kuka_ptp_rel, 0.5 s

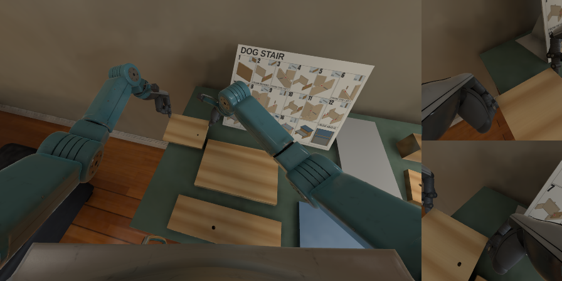R joints 47 1 -41 71 19 -77 63, 561 7 843, -19 40 -90, 93 -24 -30, 0, tips 21 44 80, 17 48 125, 6 44 75. L joints 55 12 -21 51 42 -76 2, 605 180 844, -36 -26 -90, -93 23 30, 0, tips 21 -44 80, 17 -49 125, 6 -44 74. Torso joints 324. Base. Camera 133 1 1367, 56 1 -83, 2 -100 0

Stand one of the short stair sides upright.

R: PTP_REL {A1 -2.48, A2 2.86, A3 -2.22, A4 12.73, A5 -6.74, A6 -2.52, A7 3.47}
L: PTP_REL {A1 -7.39, A2 3.78, A3 2.69, A4 18.69, A5 0.30, A6 0.01, A7 4.04}
